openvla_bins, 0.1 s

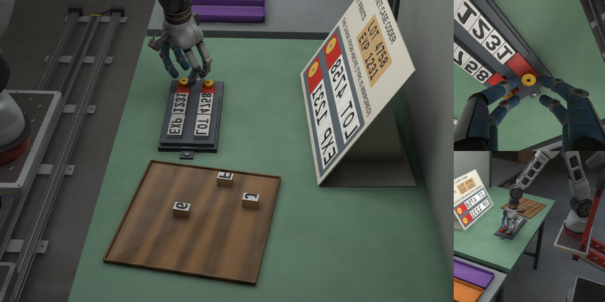R -89 -181 1690, 11 72 68, -75 -39 53, 35, tips 18 -26 146, 18 25 146, -18 25 147, -18 -25 147. Camera 927, -1 -80 -60

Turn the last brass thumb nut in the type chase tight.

126 128 129 129 99 105 70 128 128 128 128 128 128 128 128 128 128 128 128
